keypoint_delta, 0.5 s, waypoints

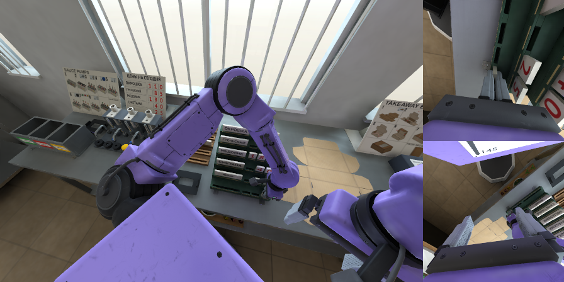R 197 314 24, 0 100 0, -73 0 68, 94. L 244 637 210, 1 100 0, 21 0 98, 7. Base. Head 43 51. Camera 695, 0 78 63, 100 0 0

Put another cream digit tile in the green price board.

R500500500 L501497500502501515495501486
